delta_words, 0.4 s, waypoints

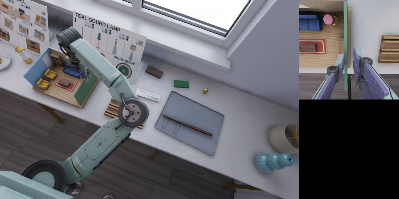R -233 736 460, 0 100 -1, 94 0 -33, 16. Base. Camera 911, 11 90 43, 99 -12 0

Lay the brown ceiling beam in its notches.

R right 148 up 5 near 48 ccw 20 open 10 B500500500
